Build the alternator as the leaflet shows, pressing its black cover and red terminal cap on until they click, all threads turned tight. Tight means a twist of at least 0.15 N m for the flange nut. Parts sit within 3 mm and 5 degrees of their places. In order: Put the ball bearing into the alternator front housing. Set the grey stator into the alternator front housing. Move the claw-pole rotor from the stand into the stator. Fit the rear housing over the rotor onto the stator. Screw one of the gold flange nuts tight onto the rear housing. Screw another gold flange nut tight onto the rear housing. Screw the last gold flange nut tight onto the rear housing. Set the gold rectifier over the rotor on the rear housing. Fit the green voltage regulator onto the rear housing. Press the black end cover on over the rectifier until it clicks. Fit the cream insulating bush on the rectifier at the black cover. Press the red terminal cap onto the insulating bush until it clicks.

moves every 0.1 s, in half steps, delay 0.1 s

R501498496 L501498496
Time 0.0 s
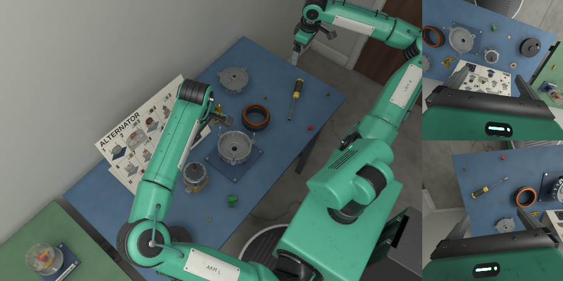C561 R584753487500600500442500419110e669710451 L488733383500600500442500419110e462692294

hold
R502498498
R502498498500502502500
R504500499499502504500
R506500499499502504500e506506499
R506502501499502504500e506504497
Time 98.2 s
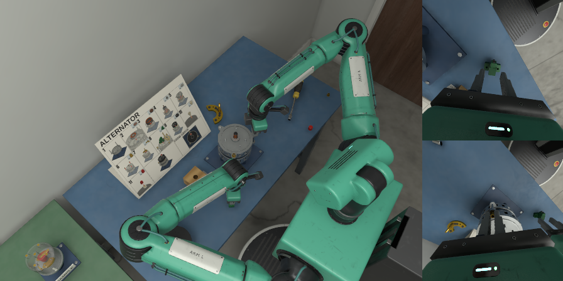C561 R538789422499600500504500400009e615717470 L514817367499600499503499400036e449736307

R498498498500612500500
R498498500500612500500
R498498500500612500500e497484494
R498498500502614500500
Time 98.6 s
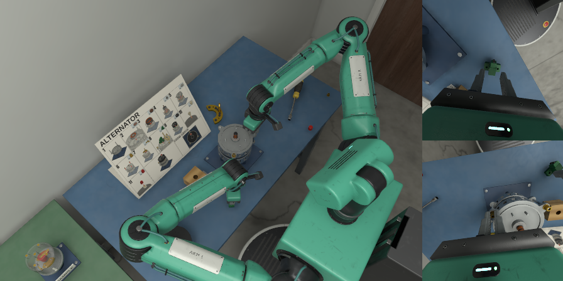C561 R538789422499600500429500430009e615715469 L514817367499600499503499400036e449736307

R498498500502614500500
R500498500502612500500e495482493
R500498500502612500500
R500498500502610500500e495480493
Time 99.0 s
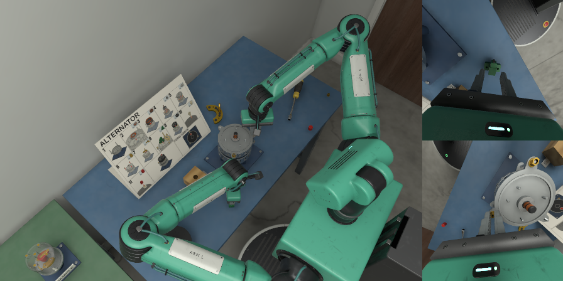C561 R538789422500600500400500505009e614711468 L514817367499600499503499400036e449736307

R500498500502594500500
R500498500502572500500
R500498500502540500500
R500498500502514500500
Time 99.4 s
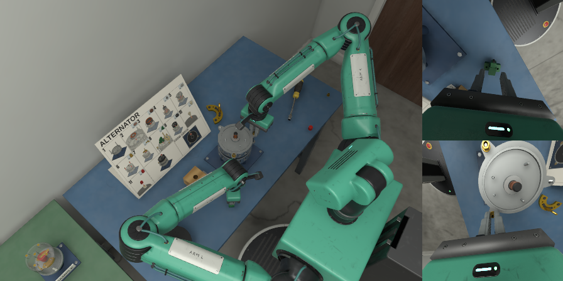C561 R538789422500600500422500562009e614708467 L514817367499600499503499400036e449736307

hold
hold
R500496500500498500510
R500496500500498500509
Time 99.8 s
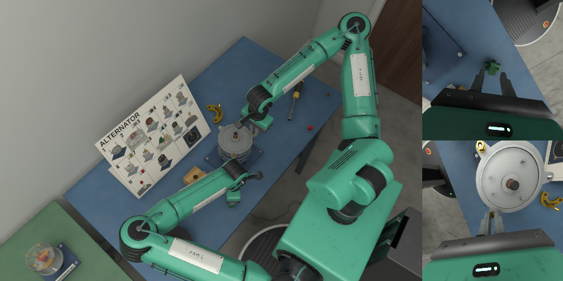C561 R538789422500600500424500565011e614708467 L514817367499600499503499400036e449736307

hold
R503498496502500500500
R501500496502492500500
R501500496500454500500e496504501
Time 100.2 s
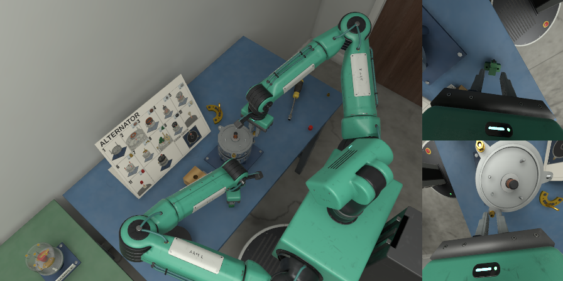C561 R538789422500600501423499564018e614708467 L514817367499600499503499400036e449736307

R500500498500412500500
R500498498500392500500e499516506
R500498498500388500500
R500498498500386500500e499516506
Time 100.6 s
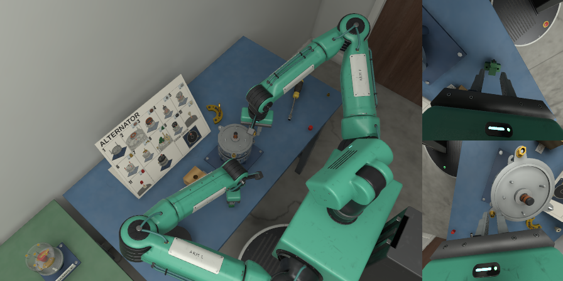C561 R538789422500600501400499506018e614710468 L514817367499600499503499400036e449736307

R501500496500386500500
R501498496500388500500
R500498498500388500500e499514506
R500498498500388500500
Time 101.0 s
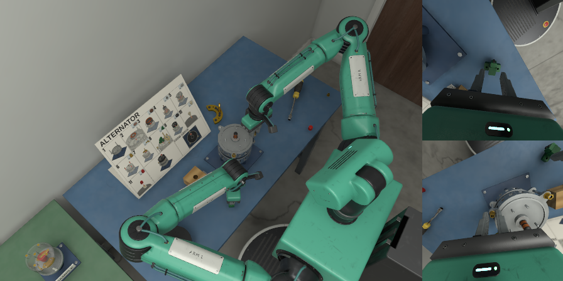C561 R537789422499600500428500430018e615714469 L514817367499600499503499400036e449736307

R501498496500388500500
R501498496500388500500e497514504
R500498498500388500500
R500498498500386500500e497510504
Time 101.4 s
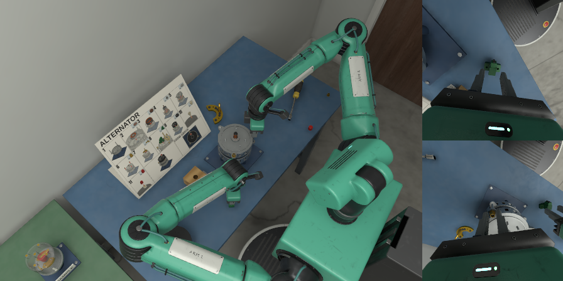C561 R537789422499600500503500400018e615717470 L514817367499600499503499400036e449736307

R502498498500386500500
R501498496502388502500e497510504
R501500496500388500500
R501498496500388500500e497510504
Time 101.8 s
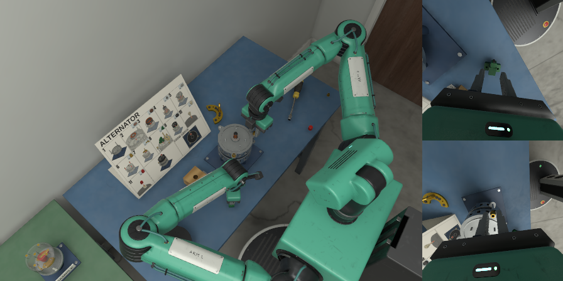C561 R538789422499600500576501435018e615719471 L514817367499600499503499400036e449736307

R500498498500388500500
R502498498500386500500e498510502
R501498496500386500500
R501498496500388502500
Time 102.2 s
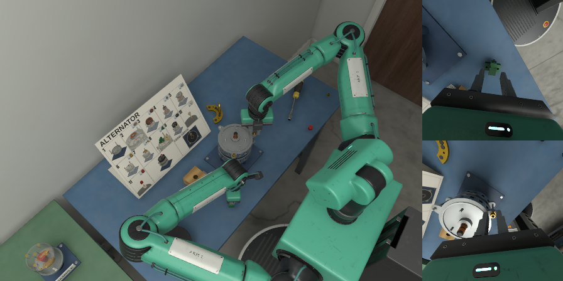C561 R538789422500600499599500513018e615722472 L514817367499600499503499400036e449736307

R500498498500388500500e496510503
R502498498502388500500
R501498496500390500500e494506501
R501500496500406500500
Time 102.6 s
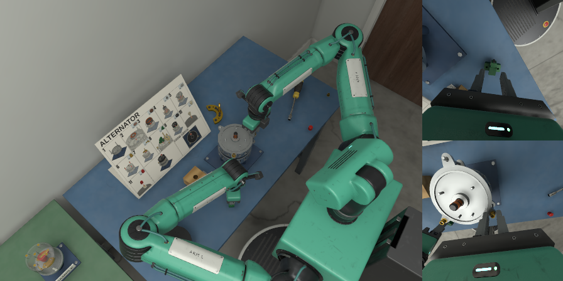C561 R538789422500600500557500582018e614724472 L514817367499600499503499400036e449736307

R500498498500428502500
R500498498500460502500
hold
hold
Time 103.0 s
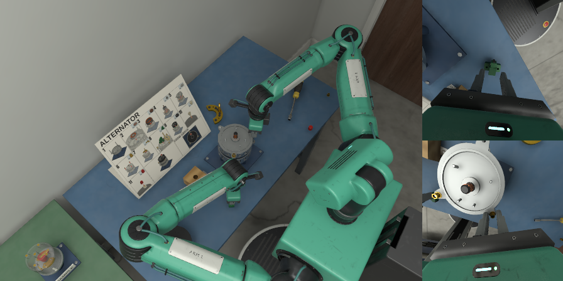C561 R538789422500600500517500599018e615726473 L514817367499600499503499400036e449736307

R500498498500500500482
hold
hold
hold
R502498498500508498500
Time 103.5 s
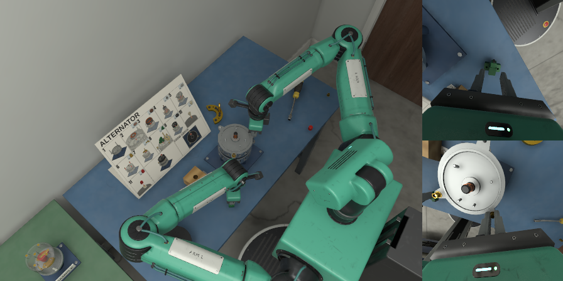C561 R537789422500600500517500599009e615726473 L514817367499600499503499400036e449736307

R502498498500546498500e496490497
R502498498502588500500
R501498496502608500500
R501498496500612500500e496488497
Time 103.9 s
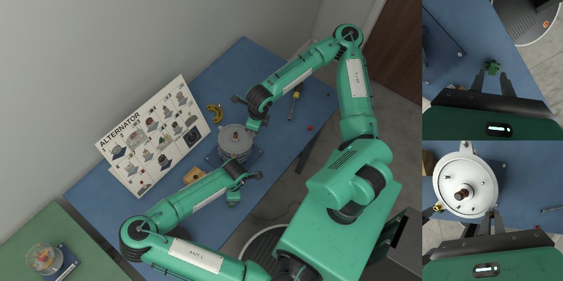C561 R538789422500600500548500588009e615725472 L514817367499600499503499400036e449736307

R501498496500612500500
R501498496500614500500e500488498
R501498496500614500500
R501498496500612500500e497486496
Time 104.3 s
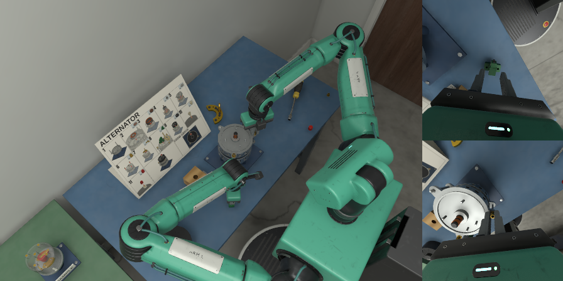C561 R538789422499600500597501523009e615722472 L514817367499600499503499400036e449736307

R499498496500612500500
R499498496500612500500
R499498496500612500500e496490497
R499498496500612500500
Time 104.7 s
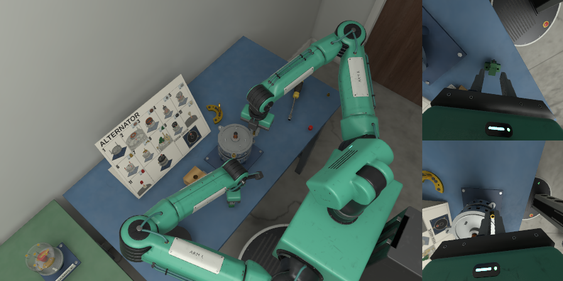C561 R538789422499600500583501444009e615720471 L514817367499600499503499400036e449736307

R499498496500614500500e497486496
R498498498500614500500
R496498497500612500500e496486497
R496498497500612500500
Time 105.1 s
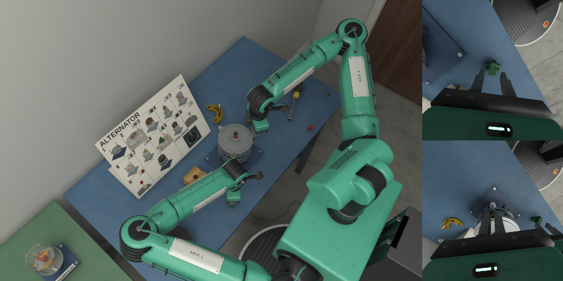C561 R538789422499600500514501401009e615717470 L514817367499600499503499400036e449736307

R496496497500614502500e497486496
R496496499500614502500
R498496500502612502500e497484494
R498496500502612500500
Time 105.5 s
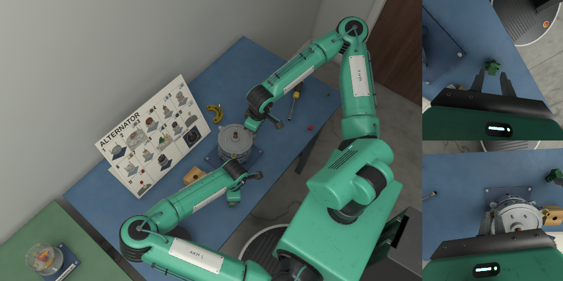C561 R538789422500600500436500423009e614715469 L514817367499600499503499400036e449736307

R498496500502612500500e497482494
R498496500502614502500
R498496502502614500500e495482493
R500496502502610500500
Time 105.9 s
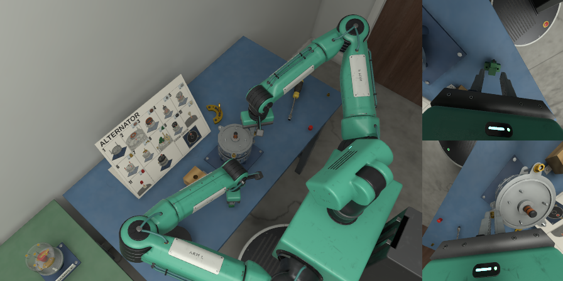C561 R538789421500600500400500495009e614711468 L514817367499600499503499400036e449736307

R500496502502592500500e497482494
R500496500502570500500
R500496500502540500500
R500496500502516500500
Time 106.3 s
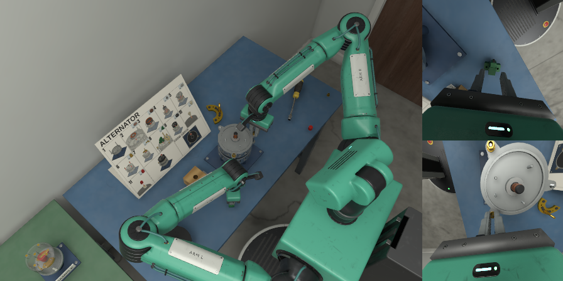C561 R538789421500600500419500559009e614708467 L514817367499600499503499400036e449736307

hold
hold
R502496500502498500510
R502496500502498500509
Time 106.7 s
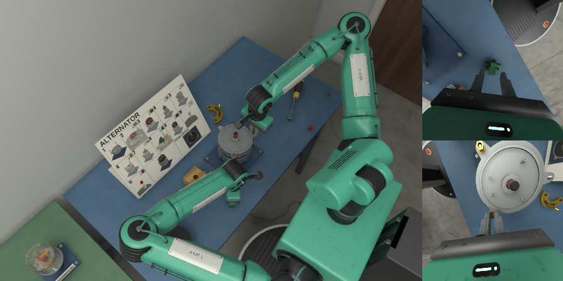C561 R538789421500600500424500565009e614708467 L514817367499600499503499400036e449736307

hold
hold
R500498498500492500500
R498498498500454500500
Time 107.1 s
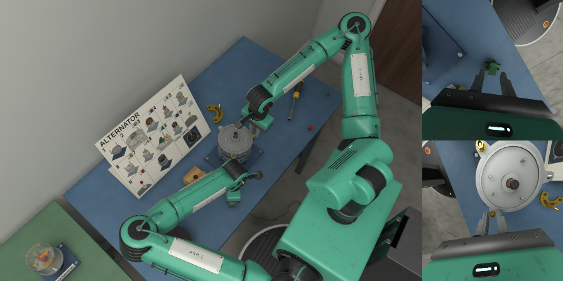C561 R538789422500600501424499564018e614708467 L514817367499600499503499400036e449736307

R500500498500412500500e497514506
R500500498500390500500
R501498496500388500500e501516508
R501498496500388500500
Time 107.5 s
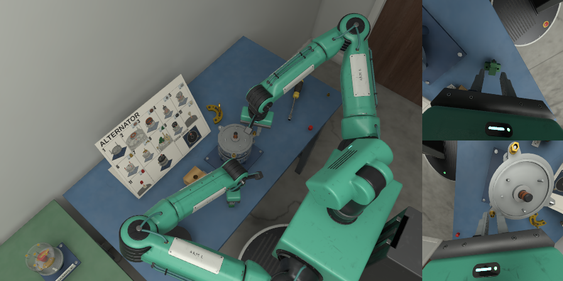C561 R538789422500600501401499516018e614710468 L514817367499600499503499400036e449736307

R500498498500388500500e499514506
R500498498500388500500
R501498496500386500500
R501498496500386500500e497514504
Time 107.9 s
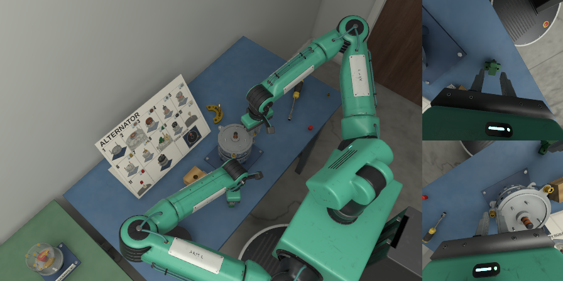C561 R537789422499600500421499438018e615714469 L514817367499600499503499400036e449736307

R500498498500388500500
R500498498500388500500e497512504
R500498498500388500500
R501498496502388500500e497512506
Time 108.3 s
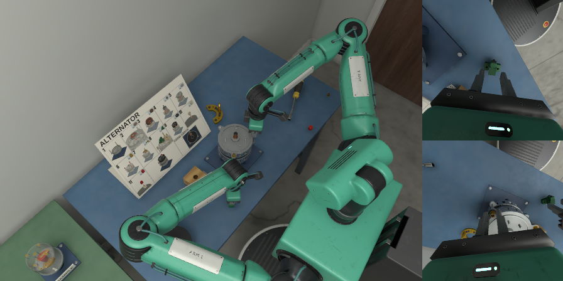C561 R537789422499600500493500400018e615717470 L514817367499600499503499400036e449736307

R503500496502388500500
R501498496500386500500e497510504
R500498498500386500500
R500498498500388500500e499510504
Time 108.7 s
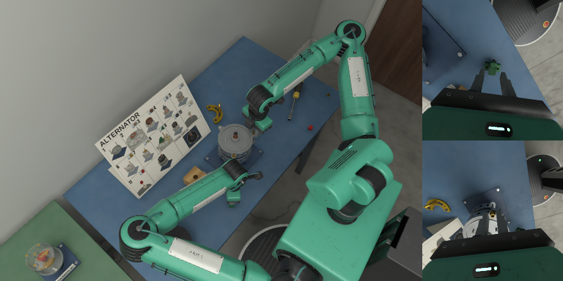C561 R538789422499600500569500428018e615720471 L514817367499600499503499400036e449736307

R503500496500388500500
R501498496500388500500e497510504
R500498498500388500500
R500498498500388500500e496508501
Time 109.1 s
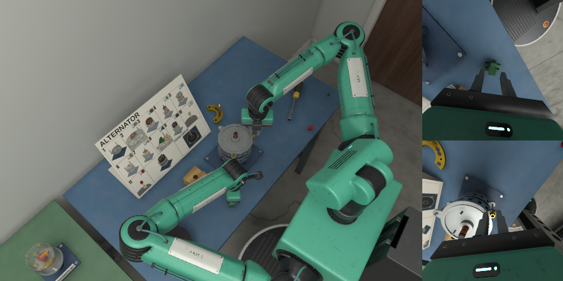C561 R538789422500600500600500503018e615722472 L514817367499600499503499400036e449736307

R500498498500388500500
R501496496500386502500
R501498496500390500500e497506504
R500500498500406500500
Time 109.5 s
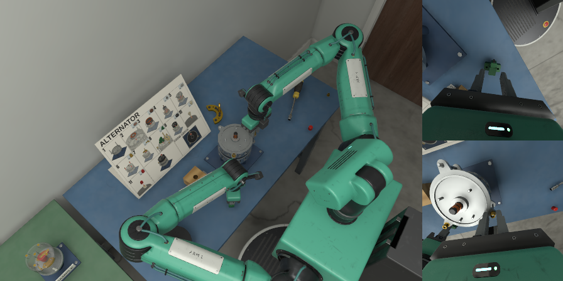C561 R538789422500600500565500576018e615725472 L514817367499600499503499400036e449736307

R500498498500430500500
R500498498500460500500
hold
hold
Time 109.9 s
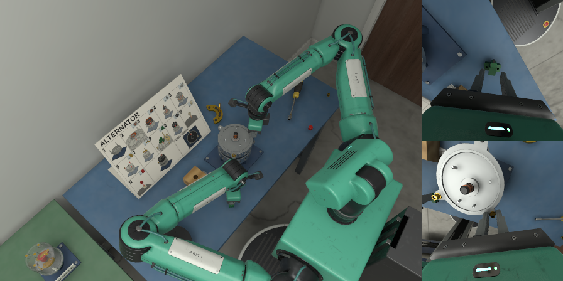C561 R538789422500600500518500598018e614726473 L514817367499600499503499400036e449736307

R503498496500500500482
hold
hold
hold
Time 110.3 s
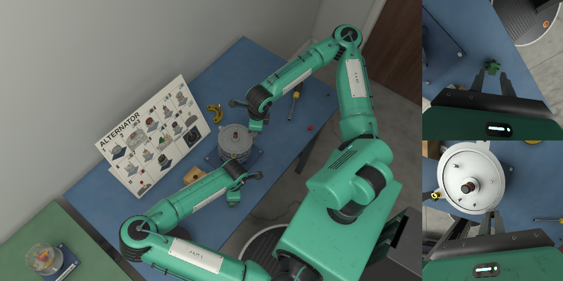C561 R538789422500600500517500599009e614726473 L514817367499600499503499400036e449736307

R500498498502508500500
R500498498502548500500e498494500
R500498498500588500500
R500498498500608500500e500490498
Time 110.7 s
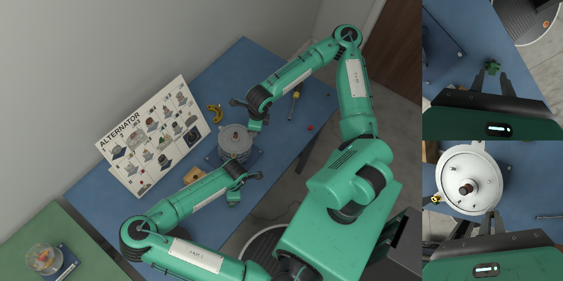C561 R538789422500600500531500595009e614725472 L514817367499600499503499400036e449736307

R501498496500612500500
R501498496502612500500e498488498
R501498496502612500500
R501498496500612500500e499488496
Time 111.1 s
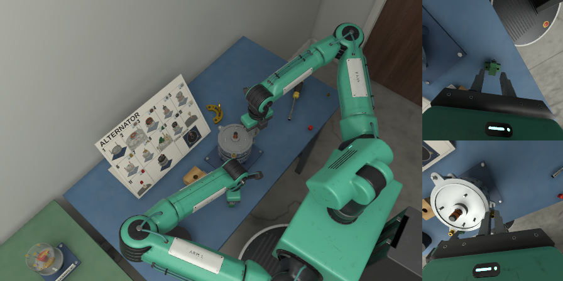C561 R538789422500600500590500543009e615723472 L514817367499600499503499400036e449736307

R501498496500614500500
R499498496500614500500
R499498496500612500500e496488497
R499498496500612500500
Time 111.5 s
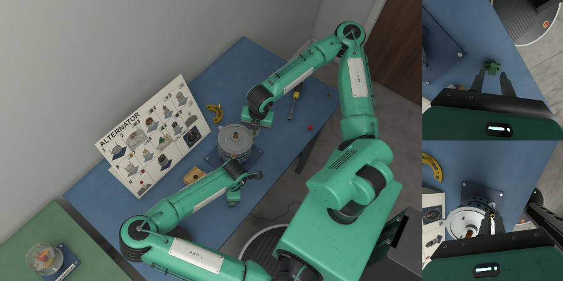C561 R538789422499600500592501462009e615721471 L514817367499600499503499400036e449736307

R498498498500612500500e497486496
R498498498500612500500
R498498498500614500500e497486496
R498498498500614500500
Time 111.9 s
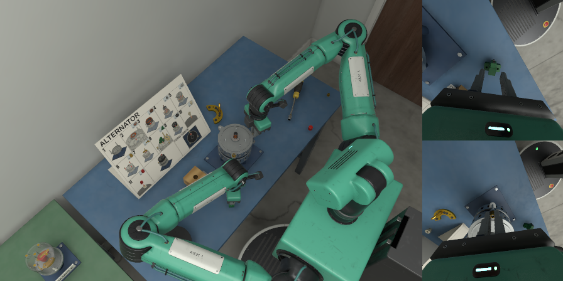C561 R538789422499600500535500406009e615718471 L514817367499600499503499400036e449736307

R498498498500612500500
R498498498500612500500e497484496
R498498500502614500500
R498498500502612500500
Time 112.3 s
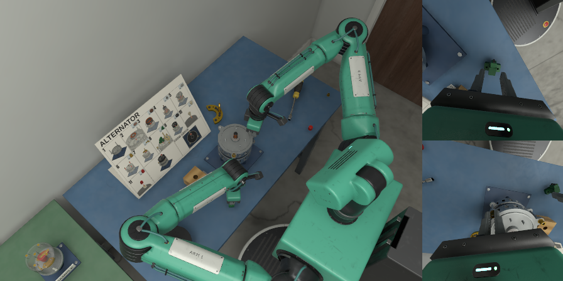C561 R538789422499600500454500411009e615715470 L514817367499600499503499400036e449736307

R498498500500612500500e495484493
R498496500500614500500
R498496500502614500500
R500496500502612500500e495482493
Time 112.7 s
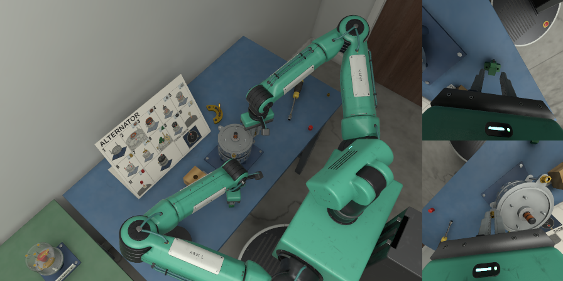C561 R538789422500600500403500475009e614712468 L514817367499600499503499400036e449736307

R500496500502608500500
R500496500502594500500
R500496500502572500500e495486493
R500496500502540500500
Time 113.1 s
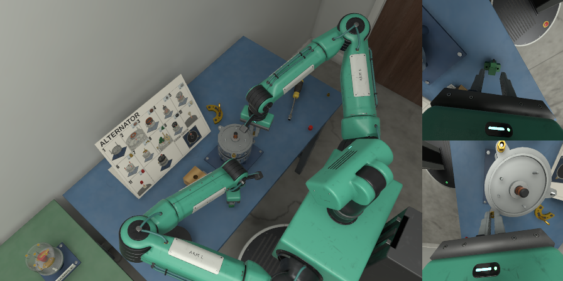C561 R538790422500600500413500549009e614709467 L514817367499600499503499400036e449736307

R500496500502514500500
hold
hold
R500496500502500500510
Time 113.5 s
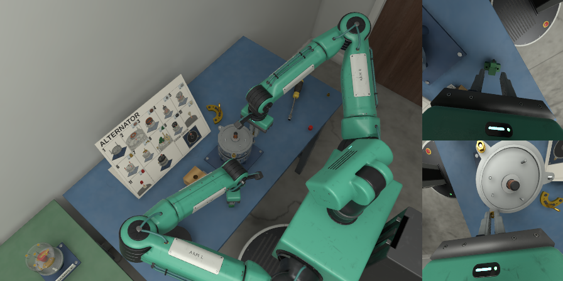C561 R538790422500600500424500564009e614708467 L514817367499600499503499400036e449736307

R500496500502500500509
hold
R500498498500498500500
R501498496500474500500
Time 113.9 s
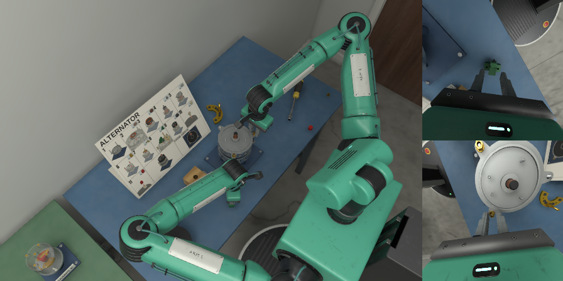C561 R538789422500600501424499565018e614708467 L514817367499600499503499400036e449736307

R501498496500430500500
R502500498500398500500e499516506
R502500498500388500500
R500498498500388500500
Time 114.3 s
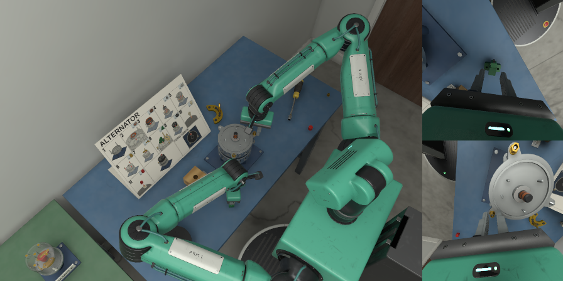C561 R538789422499600501401499516018e614710468 L514817367499600499503499400036e449736307

R501498496500388500500e497516506
R500498498500388500500
R501498496500388500500e496512503
R500498498500388500500
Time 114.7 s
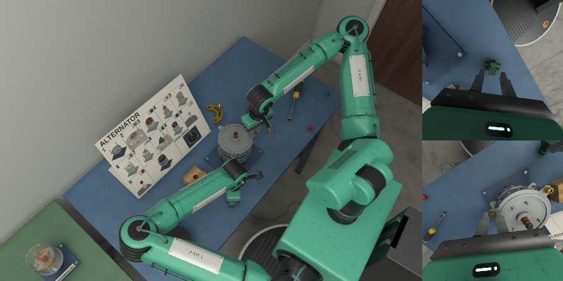C561 R538789422499600500422499438018e615714469 L514817367499600499503499400036e449736307

R500498498500386500500
R500498498500388500500e496514503
R501498496500388500500
R501498496502388500500e496510503
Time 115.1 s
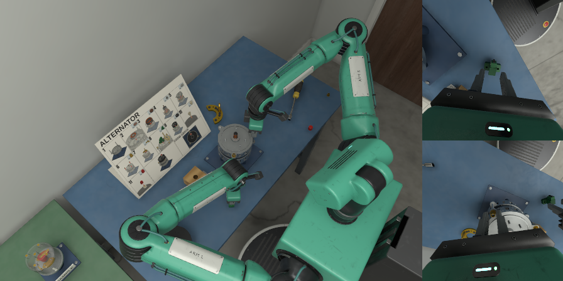C561 R537789422499600500493500400018e615717470 L514817367499600499503499400036e449736307

R501500496502386500500
R500498498500386500500e497512504
R502498498500388500500
R501498496500388500500e497510504
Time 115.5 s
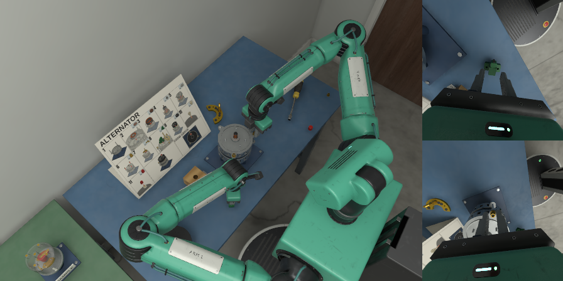C561 R537789422499600500569500428018e615719471 L514817367499600499503499400036e449736307

R501498496500388500500
R500498498500388500500e497512504
R500498498500388500500
R501498496500386500500e497508504
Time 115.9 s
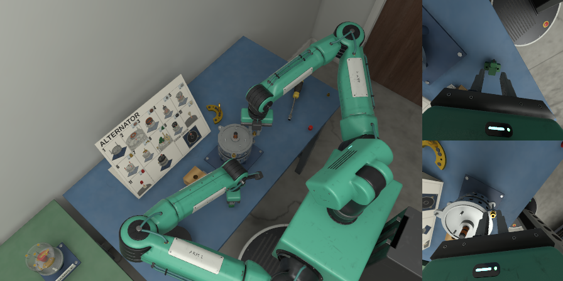C561 R537789422500600500600500502018e615722472 L514817367499600499503499400036e449736307

R503498496500386500500
R500498498500388500500e499508504
R500498498500388500500
R500498498500398502500e500508502
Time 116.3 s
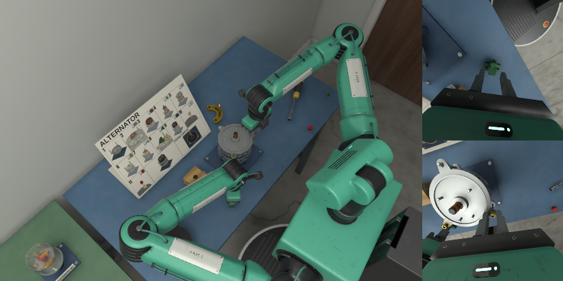C561 R538789422500600500565500576018e614724472 L514817367499600499503499400036e449736307

R501498496500416502500
R501498496500444500500
R500498498500474500500
R500498498
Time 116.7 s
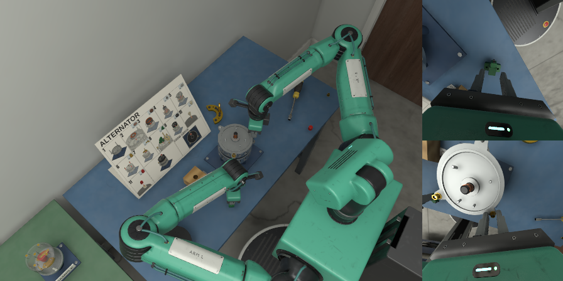C561 R538789422500600500518500598018e614726473 L514817367499600499503499400036e449736307

hold
R503498496502502500482
hold
hold
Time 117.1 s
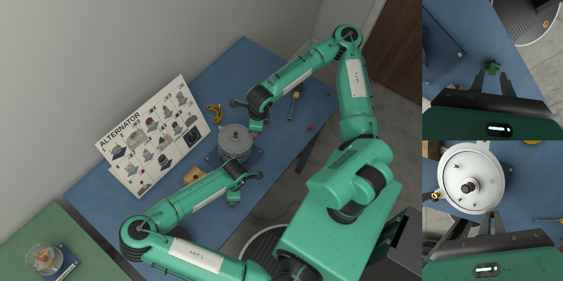C561 R538789422500600500517500598009e614726473 L514817367499600499503499400036e449736307

hold
R500498498500524500500
R500498498500568500500e496492497
R500498498500600500500
R500498498500612500500e497486496
